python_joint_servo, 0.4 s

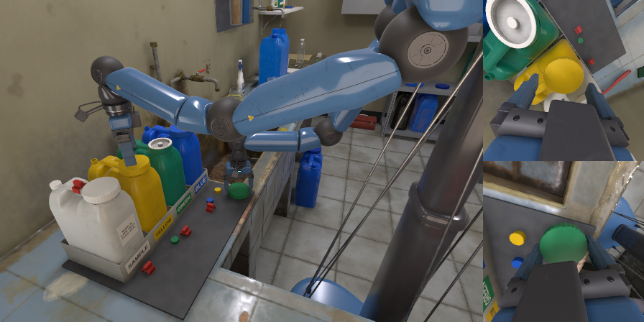R joints -19 15 73 -1 -89 82, 491 -92 358, 0 1 -100, -90 -45 -1, 86. L joints 2 56 54 1 -111 -141, 694 209 656, -1 0 -100, -66 75 0, 94. Torso joints 826. Base. Camera 148 698 1039, 33 -78 -53, -93 -38 -1
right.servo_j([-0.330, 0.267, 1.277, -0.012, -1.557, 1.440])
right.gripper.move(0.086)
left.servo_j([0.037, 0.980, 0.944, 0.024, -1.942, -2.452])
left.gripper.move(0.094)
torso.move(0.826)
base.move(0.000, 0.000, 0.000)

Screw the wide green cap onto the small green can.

right.servo_j([-0.331, 0.263, 1.333, -0.012, -1.611, 1.439])
right.gripper.move(0.076)
